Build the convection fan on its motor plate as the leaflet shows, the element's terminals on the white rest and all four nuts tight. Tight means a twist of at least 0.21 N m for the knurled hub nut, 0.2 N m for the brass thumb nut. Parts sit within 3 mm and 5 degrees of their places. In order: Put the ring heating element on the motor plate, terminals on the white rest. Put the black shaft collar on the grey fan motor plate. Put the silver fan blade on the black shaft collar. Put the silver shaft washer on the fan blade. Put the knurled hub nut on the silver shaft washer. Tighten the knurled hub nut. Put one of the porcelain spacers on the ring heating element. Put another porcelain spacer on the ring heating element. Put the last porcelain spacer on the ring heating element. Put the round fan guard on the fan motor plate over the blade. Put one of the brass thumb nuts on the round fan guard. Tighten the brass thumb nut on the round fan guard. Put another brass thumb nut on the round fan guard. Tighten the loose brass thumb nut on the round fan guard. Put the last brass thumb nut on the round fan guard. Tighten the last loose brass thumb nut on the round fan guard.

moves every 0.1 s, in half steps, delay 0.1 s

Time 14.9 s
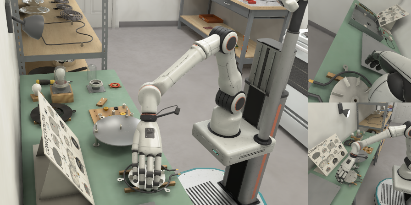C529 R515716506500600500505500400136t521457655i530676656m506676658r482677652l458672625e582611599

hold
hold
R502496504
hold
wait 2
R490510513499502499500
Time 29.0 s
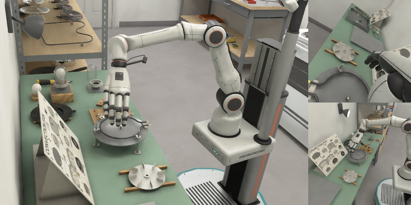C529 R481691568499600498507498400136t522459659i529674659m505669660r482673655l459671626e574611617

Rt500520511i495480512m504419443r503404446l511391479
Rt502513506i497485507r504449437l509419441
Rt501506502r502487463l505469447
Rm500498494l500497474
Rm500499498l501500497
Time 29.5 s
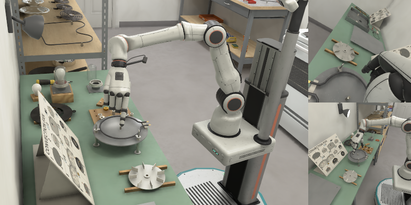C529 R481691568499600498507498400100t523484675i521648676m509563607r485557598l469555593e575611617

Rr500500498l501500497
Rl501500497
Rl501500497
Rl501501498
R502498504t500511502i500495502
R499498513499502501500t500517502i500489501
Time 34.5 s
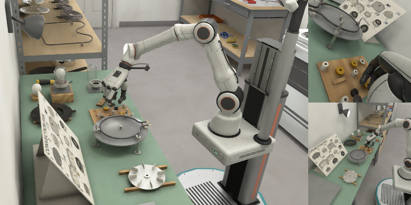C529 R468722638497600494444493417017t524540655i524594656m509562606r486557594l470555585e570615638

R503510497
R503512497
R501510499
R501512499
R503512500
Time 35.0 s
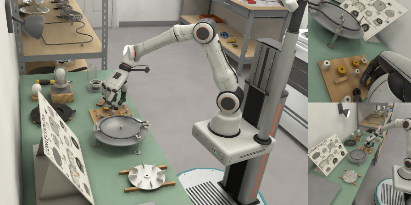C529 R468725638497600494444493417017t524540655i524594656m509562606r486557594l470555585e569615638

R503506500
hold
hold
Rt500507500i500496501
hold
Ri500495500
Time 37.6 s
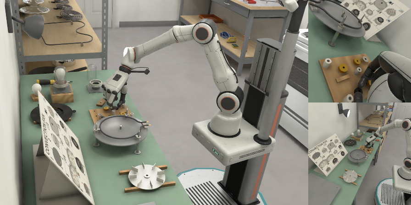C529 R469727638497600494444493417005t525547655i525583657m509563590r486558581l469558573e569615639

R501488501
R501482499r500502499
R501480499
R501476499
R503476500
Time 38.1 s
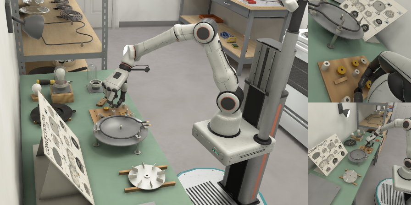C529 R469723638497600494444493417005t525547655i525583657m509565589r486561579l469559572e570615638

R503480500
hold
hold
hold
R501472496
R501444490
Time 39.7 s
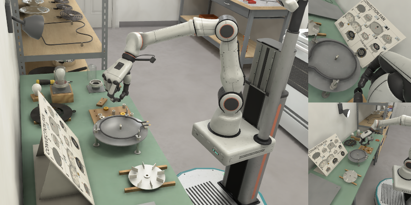C529 R475696598498600497439496421005t525547655i525583657m509565589r486561579l469559572e592605623

R517508401499506501500
R517508403499506501500
R515514415499504501500
R511518430499502501500
R509524453499502501500
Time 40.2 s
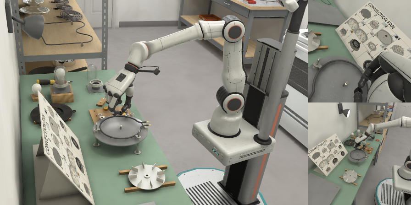C529 R478698575498600498435497424005t525547655i525583657m509565589r486561579l469559572e594605620

R506526470
R504518487
hold
hold
hold
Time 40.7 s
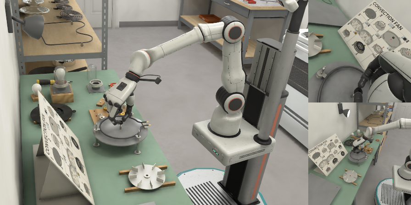C529 R479703567498600497435497424005t525547655i525583657m509565589r486561579l469559572e593605618

hold
hold
R500498503
hold
R500500503
hold
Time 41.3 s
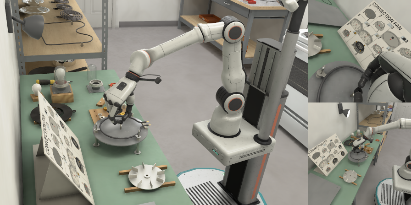C529 R479703568497600497435496424005t525547655i525583657m509565589r486561579l469559572e593605618

hold
hold
R504502498499502499500
R506506497
R506506497
R503504500
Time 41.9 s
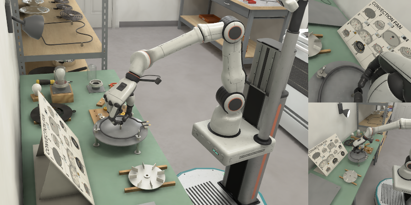C529 R480704567498600496434496425005t525547655i525583657m509565589r486561579l469559572e593605618

R501504501
R501506501
R501506501
R501506501
hold
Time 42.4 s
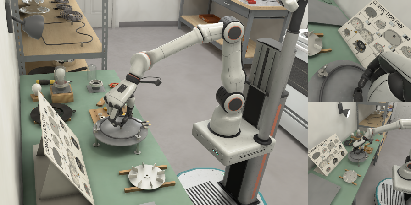C529 R480706567498600496434496425005t524547655i525582657m509565589r486561579l469559572e593605618

hold
R503500500
hold
Rt500506498
R501502499t500505498i501494497
R501504499t500504498i501495497
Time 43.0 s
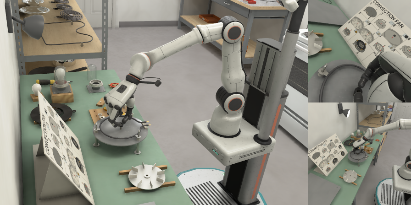C529 R480707567498600496434496425005t524547655i525582657m509565589r486561579l469559572e592605618

R503504500t500504499i501496498m500499502r499499501l501500501
R504504501t500504499m500499503r499499502l501499502
Rm500499503r500499503
R503504503t501503499m500499503l501499502
R501512501m500499503r500499502l501499502
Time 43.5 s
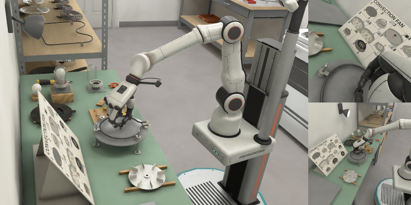C529 R480707567498600496434496425004t523547655i526582657m509563592r486560582l469558574e592605618

R501520501i500496498r500499502
R501518501m500500502l501500502
R501510501r500500501
R501506501
Ri501497499m500500501r500500501l500500501
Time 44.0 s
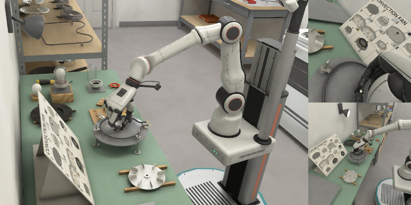C529 R480711567498600496434496425004t523547655i525582657m509562595r486559585l470558577e591606618

hold
Rm500500501
Rt501502499
Rt500501500i500499500
Rt500499500i500501500m500500499
Rt500498500i500502500
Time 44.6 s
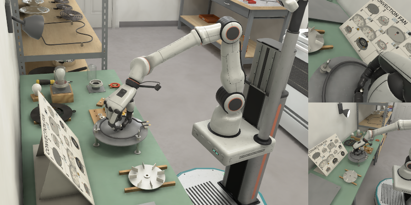C529 R480711567498600496434496425004t524547655i526583657m509562596r486559585l469558578e591606618

Rt500497500i500503500
Rt500494500i498508500m500500504r500500503l500500502
Rt500493500i498510499m500499507r500498504
Rt501495500m500500508r500497505l500500502
Rr500498504l500500502
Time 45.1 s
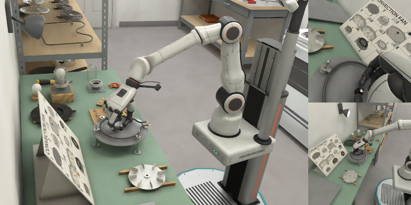C529 R480711567498600496434496425014t523541655i524591657m509562599r486559588l469557579e591606618

Rm499500503r500500503l500500502
Rr500501502l500500502
Rr500500502
Rm500500501l501499501
Rr500500501l501499501
R503494500l501499501
R503476497500498500500l501499501
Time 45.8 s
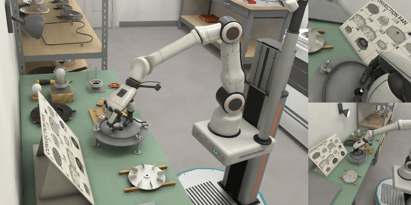C529 R480711567498600496434496425018t524539655i524595656m509561605r486557594l469557583e591606618

R507456490500496500500l501499501
R518444470500490500500l500499501
R530444448497484503500
R542456430493480513500
R552468417486476523500
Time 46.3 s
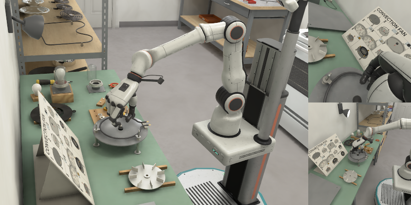C529 R484699558496600495441494419018t524539655i524595656m509561605r486557594l469555584e598604618

R556482412486474520500
R554494411489472514500
R553502407493472507500
R551506408496472502500
R550516407501472496500
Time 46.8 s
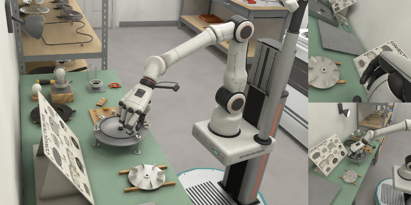C529 R497696536484598485462480409018t524539655i524595656m509561605r486557594l469555584e602604618

R547528410504474490500
R540546417511476483500
R533560427516480480500
R524568446511486486500
R518568467503490494500
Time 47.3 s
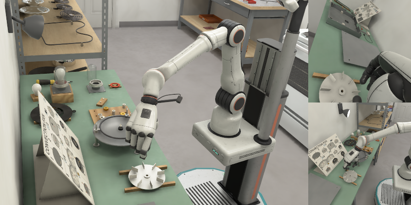C529 R510708511499600494484494401018t524539655i524595656m509561605r486557594l469555584e586609604

R508554488497494500500
R506542497
R501524501
hold
hold
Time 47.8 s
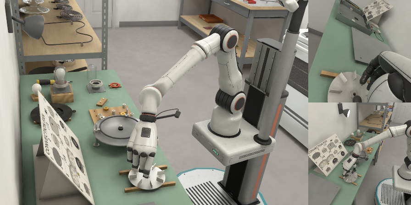C529 R511720508500600494488494401018t524539655i524595656m509561605r486557594l469555584e583610601

hold
R501508501
R500516503499500501500
R502520504
R502520504
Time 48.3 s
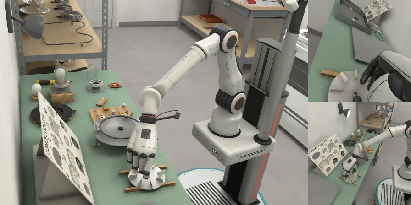C529 R511721508500600493488494401018t524539655i524595656m509561605r486557594l469555584e582611601

R501518501
R501514501
R500506503
hold
hold
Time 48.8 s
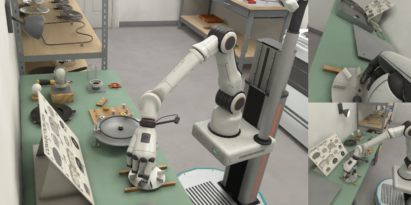C529 R511726508500600493488493401018t525539655i524595656m509561605r486557594l469555584e581611600

hold
Rt500505500i501495500
hold
Ri501495500
Ri500495500
R501498501t500501500i500495500
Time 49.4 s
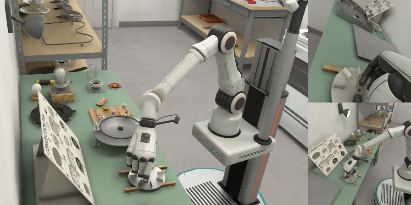C529 R511726508500600493488493401010t525544655i525589657m509561605r486557594l469555584e581611600

Rt500502500i500495500
Rt500503500i501495500
Rt500504500i500499500
Rt500504500
Rt500501499i500497499
Rt500502498i501494498m500500497r500500497l501501498
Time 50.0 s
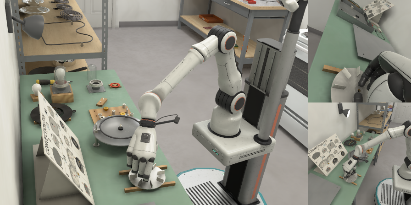C529 R511726508500600493488493401005t525547655i525586657m509562605r486557594l469555584e581611600

Rt500503498i501493497m500500496r500500496l501501497
Rt500505498i501493497m500500495r500500496l501501496
Rt500506498m500500496r500500496l500500496
Rt500507497i501493497m500500496r500501496l500501497
Ri501492496m500500496l500501497
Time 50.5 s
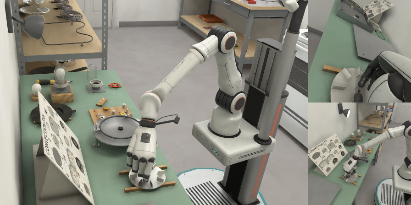C529 R511726508500600493488493401006t524546655i525584657m509562599r486557588l470557579e581611600

Rt501508497m500501496r499501497
hold
Rt501509496i502490495m500501497r499501497l500501498
hold
R501496501t501510496i502489495m500501497r500501497l501501498
R501490501
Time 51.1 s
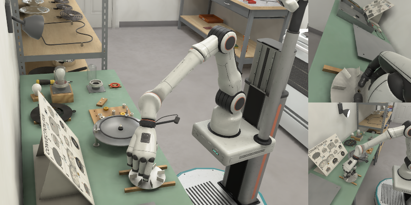C529 R511726508500600493488493401006t524546655i525584657m509563593r486558584l469558576e581611600

R501482501t501512495i502488494m500500498r500502498l500500498
R500476503
R500476503m500500498r500502498l500501498
R500474503
R501478501
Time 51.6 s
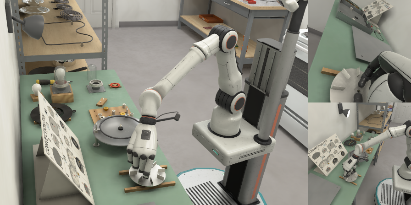C529 R511721508500600493488493401006t524546655i525584657m509563590r486561581l469559573e583610601

hold
hold
hold
R500470503
R497442509
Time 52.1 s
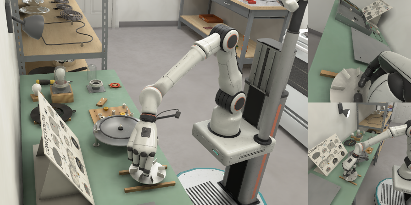C529 R511719508500600493488493401007t524546655i525584657m509564590r486561580l469560572e584610602

R492420520500506500500
R484418532500512500500
R473424552500518497500
R462440572500524497500
R456464585500530497500
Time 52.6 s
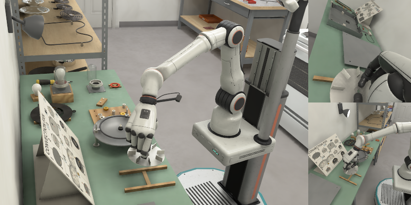C529 R506699517499600492477493403007t524546655i525584657m509564589r486561580l469560572e592606611

R453482590503532497500
R452492595503534497500
R452498595503532497500
R450500596501532499500
R451500592501532499500
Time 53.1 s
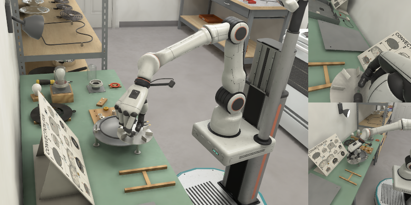C529 R495696539500600492452493413007t524546655i525584657m509564589r486561580l469560572e596605616

R451500592504534498500
R454502589504532498500
R462512575501526499500
R469522562501522499500
R481530537503514500500
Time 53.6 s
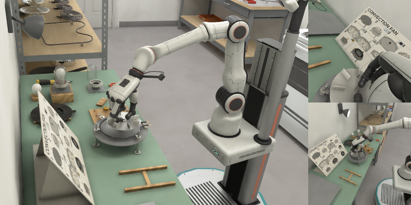C529 R482697562500600492429495430007t524546655i525584657m509564589r486561580l469560572e597604619

R489532520
R497522509501502501500
hold
R501498501
R500498500501500501500
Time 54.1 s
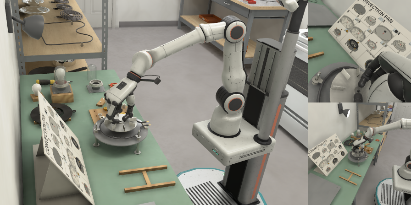C529 R479703568500600492424495435006t524546655i525584657m509564589r486561580l469560572e595605619

hold
hold
R503500503
R503504503
R501506501499500499500
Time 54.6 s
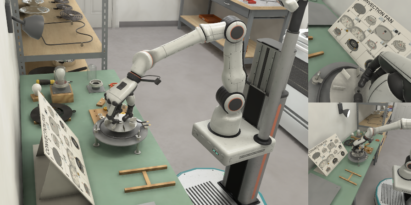C529 R479704568500600493424495435006t524546655i525584657m509564589r486561580l469560572e595605619

R503506500
R503506500
R501504501
R501504501
R501504501
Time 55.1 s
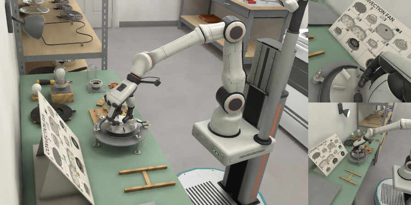C529 R479706568501600493424496435006t524546655i525584657m509564589r486561580l469560572e594605619

R501506501
R501506501
hold
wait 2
R501500501
R500502500
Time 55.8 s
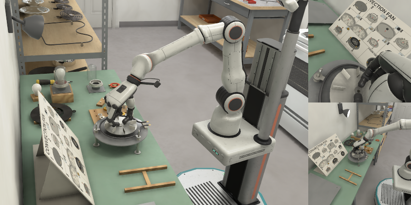C529 R479707568501600493424496435006t524546655i525584657m509564589r486561580l469560572e594605618

R503502500
hold
R503500503
hold
R500502503
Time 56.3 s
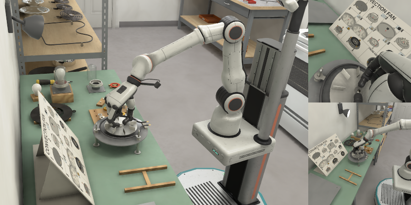C529 R480708568500600493424496435006t524546655i525584657m509564589r486561580l469560572e594605618

R501504501
R501506501
R501506501
hold
hold
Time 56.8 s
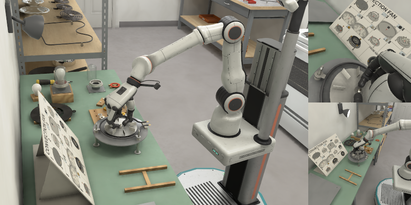C529 R480710568501600493424496435006t525546655i525584657m509564589r486561580l469560572e593605618

hold
Rt500506497i501494497
Rt500501500i500499500
Rt500499500i500501500
Rt500498500i500502500
Rt500497500i500503500
Rt500494500i499507500m500499505r500498503l500499502
Rt500497499m500499508r500498506l501497507
Rm500500508r500499505l500498505
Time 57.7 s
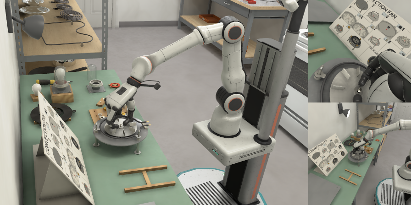C529 R480710568501600493424496435014t524541655i525590657m509562594r486559583l469558575e593605618

Rm500500509r500498509l501498507
Ri500501499m500499508l501499506
Rm500499505r500499506l501499505
Rm500500503
Rl500500501
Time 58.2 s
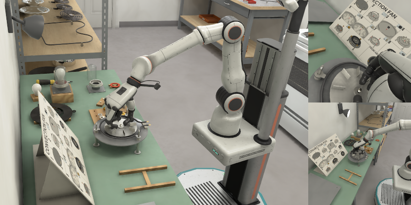C529 R480710568501600493424496435015t524541654i524592656m509562604r486557593l470556584e593605618

Rr500500501
R500488503
R497470506
R489452520499504501500
R478448543500508500500
R466452565501510501500
